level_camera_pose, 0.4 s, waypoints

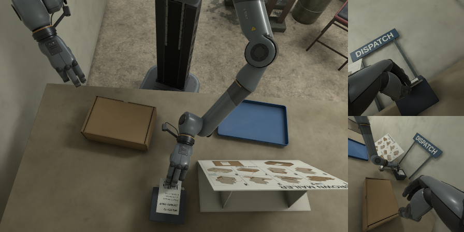R -287 642 441, 8 99 -11, 56 -14 -82, 29, tips 17 24 124, 26 70 124, 6 70 125, -13 40 66. L 27 835 144, -23 64 -73, 8 76 64, 0, tips 17 -39 123, 24 -54 124, 6 -56 125, -13 -40 63. Base. Camera 921, 4 90 43, 100 -5 0
R428661360508599489556486418029t500500500i500500500m500500500r500500500 L507709286477564427508576564000t500500500i500500500m500500500r500500500 B500500500

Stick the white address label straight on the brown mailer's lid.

L507697291477564427508576565000t501493498i500504499m500507497r500500496
